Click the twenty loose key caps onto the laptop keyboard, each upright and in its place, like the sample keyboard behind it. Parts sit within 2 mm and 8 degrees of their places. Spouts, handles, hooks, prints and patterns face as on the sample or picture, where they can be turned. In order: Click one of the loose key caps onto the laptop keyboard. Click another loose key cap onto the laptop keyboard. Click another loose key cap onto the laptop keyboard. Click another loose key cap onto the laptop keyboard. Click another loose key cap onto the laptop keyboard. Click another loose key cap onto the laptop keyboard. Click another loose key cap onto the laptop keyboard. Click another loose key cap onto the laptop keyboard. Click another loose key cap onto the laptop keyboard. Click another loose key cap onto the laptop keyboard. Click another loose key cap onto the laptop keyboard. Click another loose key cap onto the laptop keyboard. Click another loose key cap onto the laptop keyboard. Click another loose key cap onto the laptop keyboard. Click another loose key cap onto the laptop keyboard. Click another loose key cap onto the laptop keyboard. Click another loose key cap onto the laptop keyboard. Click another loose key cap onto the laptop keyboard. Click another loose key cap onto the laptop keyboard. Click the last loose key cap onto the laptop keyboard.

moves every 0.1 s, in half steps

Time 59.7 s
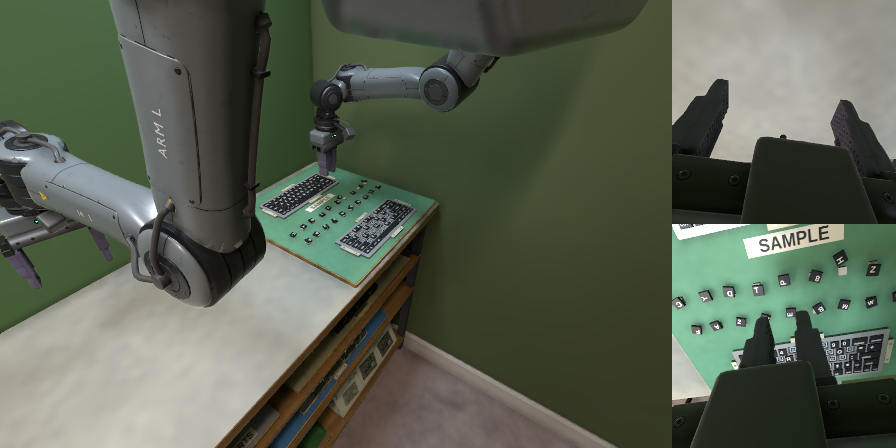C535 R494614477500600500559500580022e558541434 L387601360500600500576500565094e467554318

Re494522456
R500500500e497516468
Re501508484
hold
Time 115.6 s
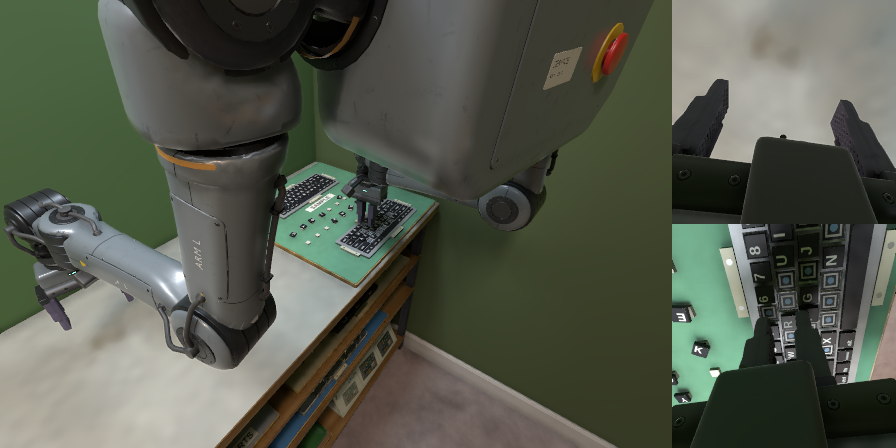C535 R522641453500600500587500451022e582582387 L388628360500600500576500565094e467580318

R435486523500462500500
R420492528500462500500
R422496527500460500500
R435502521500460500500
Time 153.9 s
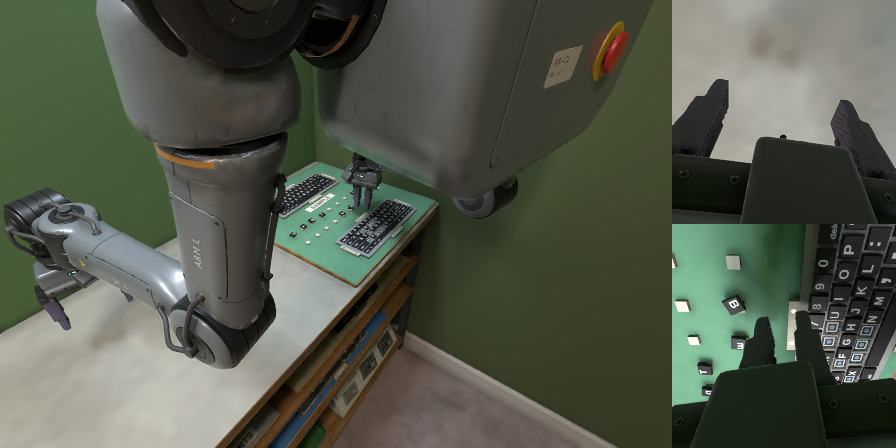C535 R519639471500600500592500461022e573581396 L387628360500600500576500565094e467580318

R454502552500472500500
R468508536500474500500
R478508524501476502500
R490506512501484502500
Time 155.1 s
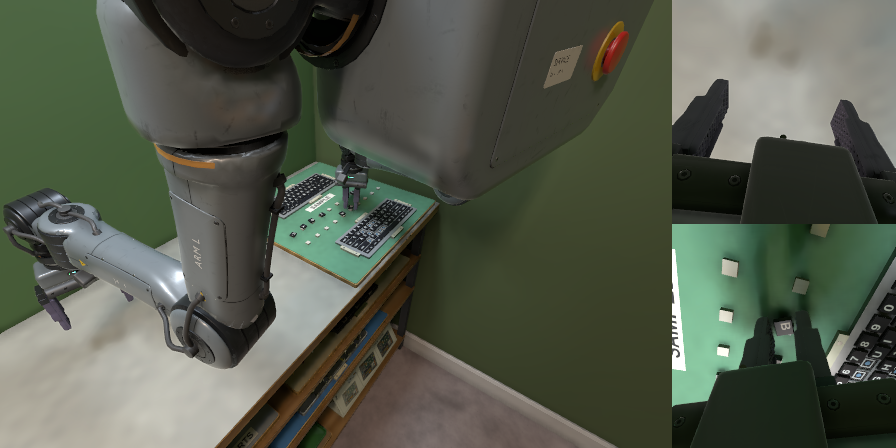C535 R513645479500600500598500480022e564580405 L387628360500600500576500565094e467580318

hold
R500500500500500500486
hold
hold
hold
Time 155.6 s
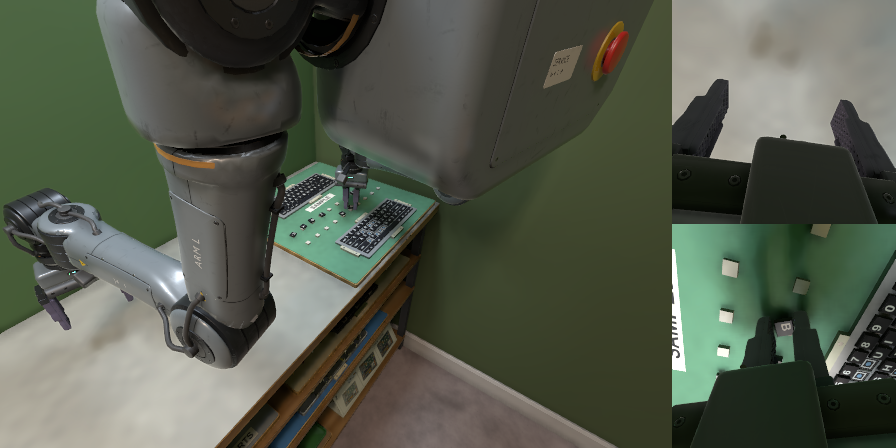C535 R513645479500600500598500480015e564580405 L387628360500600500576500565094e467580318

hold
hold
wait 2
R502488499500496500500
R504476496500490500500
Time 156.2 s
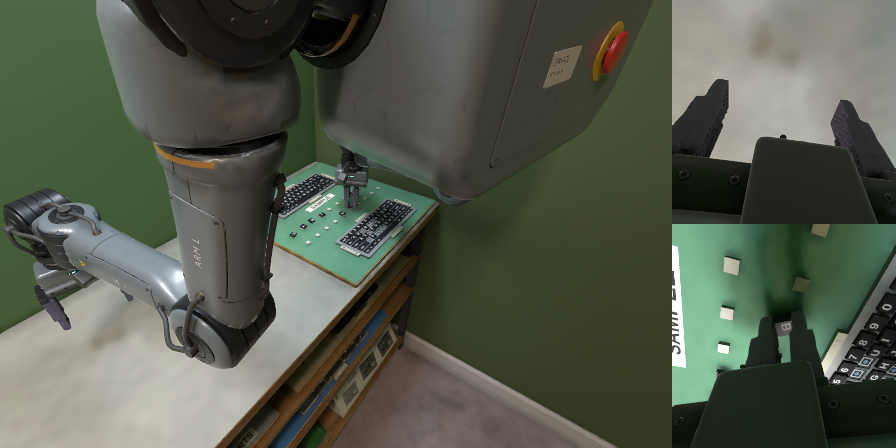C535 R513643478500600500598500483015e565580405 L387628360500600500576500565094e467580318

R514478482500478500500
R528484466500466500500
R544490449499462498500
R555492439499462498500
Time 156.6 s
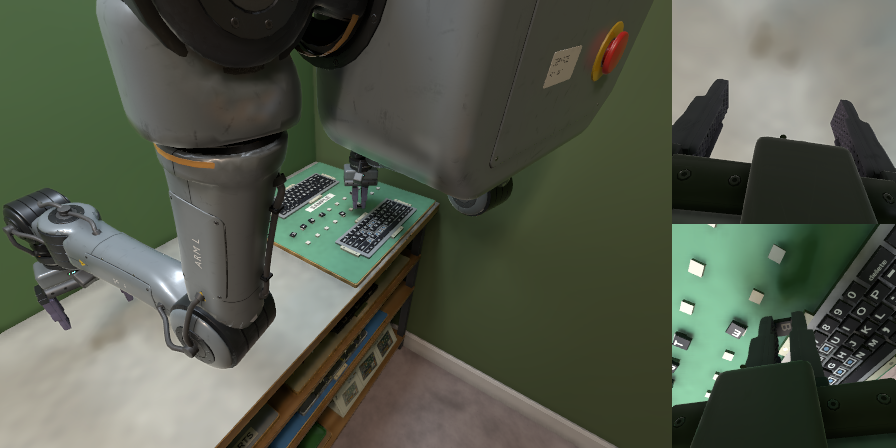C535 R520640470500600500600500508015e571581398 L387628360500600500576500565094e467580318

R557496434500462500500
R557500434500462500500
R551504441500462500500
R545506451500460500500
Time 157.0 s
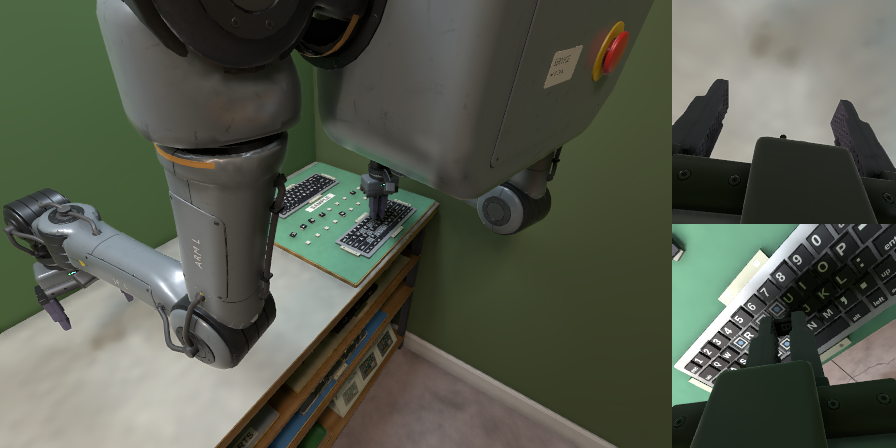C535 R532640457500600500593500537015e581581382 L387628360500600500576500565094e467580318

R532508464500462500500
R520508477499458498500
R510504488499436498500
R503502496500412500500
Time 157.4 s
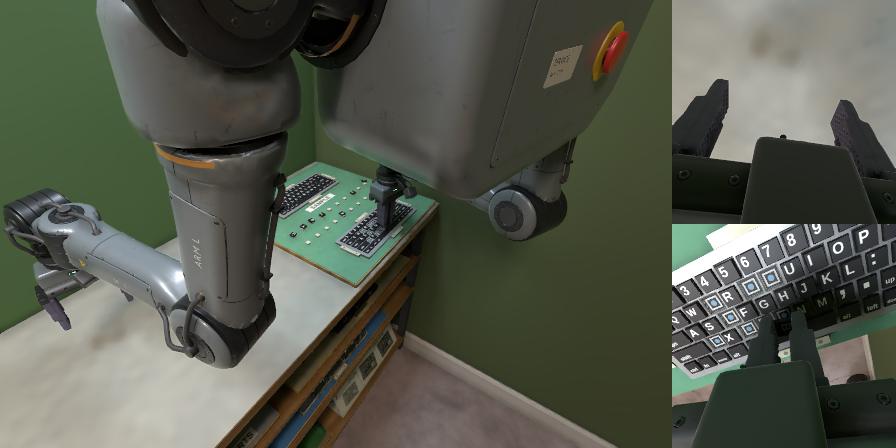C535 R536641452500600500569500572015e584580376 L387628360500600500576500565094e467580318

R500500500498402501500
R500500500500400500500
R498500501500400500500
R501500502500400500500
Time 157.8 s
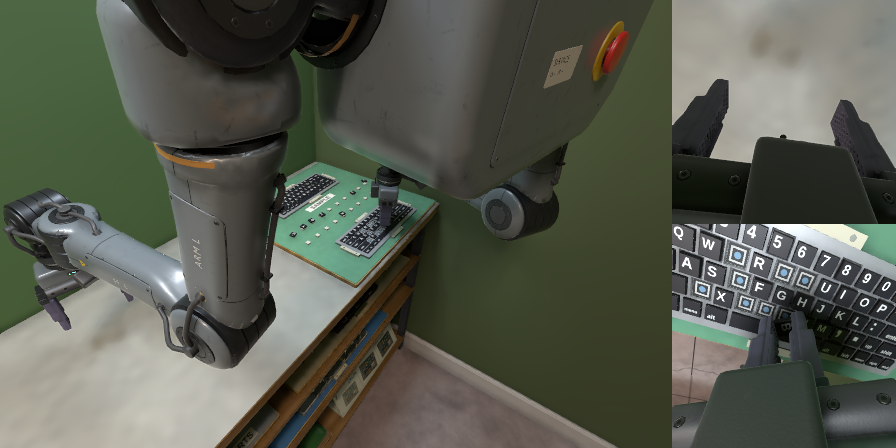C535 R536641452500600500500500600015e581580377 L387628360500600500576500565094e467580318

R498500501500398500500e476504514
R499500498500400500500
R500500500499400498500
R500500500499406498500
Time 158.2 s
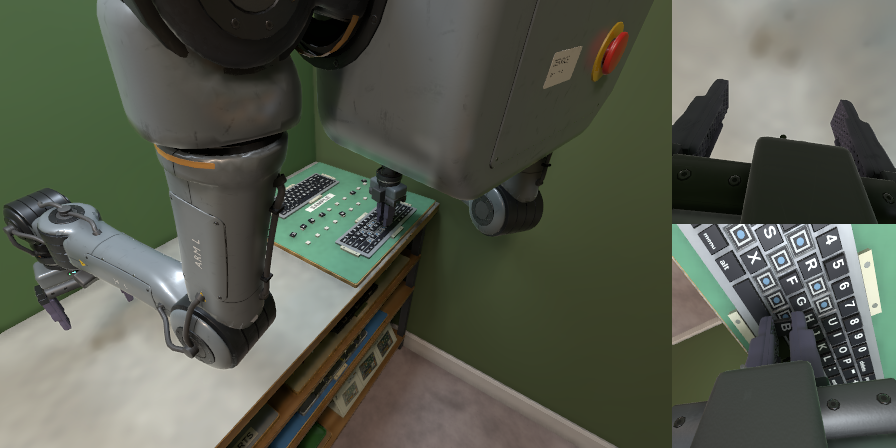C535 R536641452500600500431500572015e576581380 L387628360500600500576500565094e467580318

R500500500500442500500
hold
R500500500500498500500
hold
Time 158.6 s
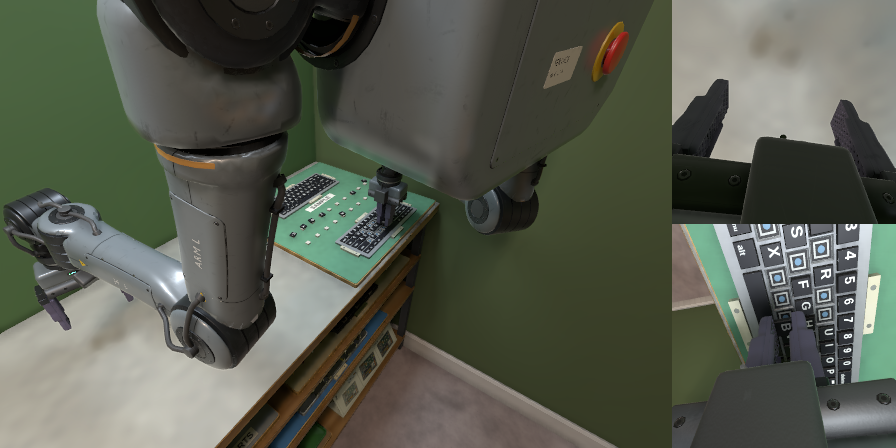C535 R536641452500600500419500559015e574581381 L387628360500600500576500565094e467580318

R499502503
R501510502
R501516502
R500516500
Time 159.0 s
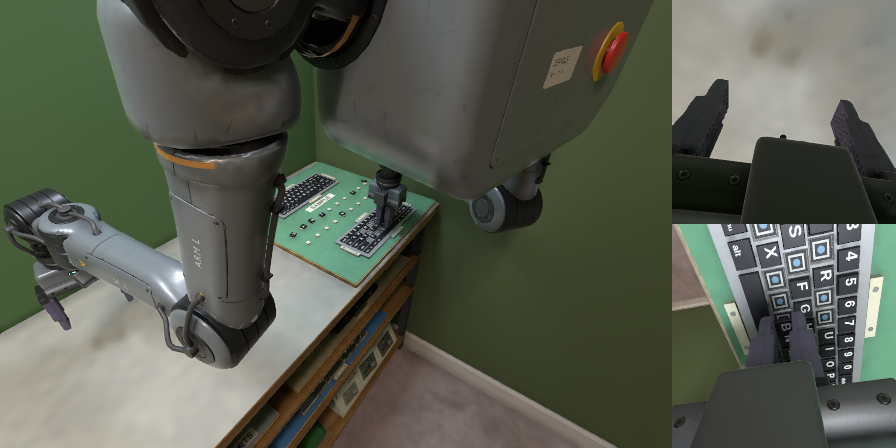C535 R536644453500600500420500559015e577581383 L387628360500600500576500565094e467580318

R500512500500500500510
R500506500500500500507
hold
hold
